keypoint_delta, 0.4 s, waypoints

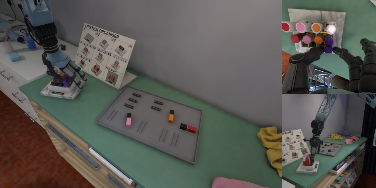R -367 488 653, 3 99 10, 99 -2 -10, 22, tips 0 -25 176, 30 95 176, 0 20 178, -30 96 175. Camera 581, 5 65 76, 100 -8 0

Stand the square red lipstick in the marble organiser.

R500495500495499501505499500t500498500i500523487m500503500r500521488
